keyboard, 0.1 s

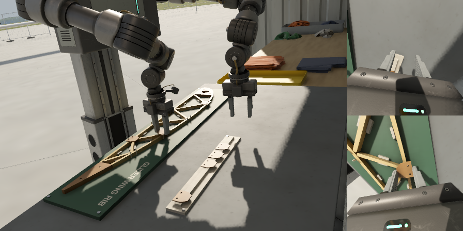R -104 455 1041, 0 100 0, 77 0 -63, 38. L 188 415 1014, 0 100 0, 91 0 -41, 51. Base. Camera 498, -5 36 93, 99 13 0

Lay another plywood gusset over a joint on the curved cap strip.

R> f2 x9
